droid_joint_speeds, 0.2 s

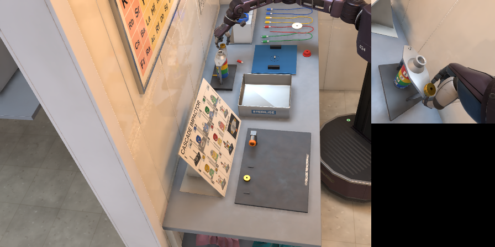R joints 100 72 -103 63 95 -51 -2, 539 -527 911, 0 0 -100, 99 -15 0, 22, tips 13 15 104, 13 64 105, 5 36 62, -8 34 55, -18 33 50. Torso joints 573. Base. Camera 1312 931 2142, -22 -65 -73, -87 46 -15

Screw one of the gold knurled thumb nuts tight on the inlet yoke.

[0.00, 0.00, 0.00, 0.00, 0.00, 0.00, 0.00, 0.80, -0.002, 0.022, 0.000, 0.000, -0.026, 0.000, 0.000, 0.000, 0.000, 0.000, 0.000, 0.000, 0.000, 0.000, 0.000, 0.000, 0.000, 0.000, 0.00]
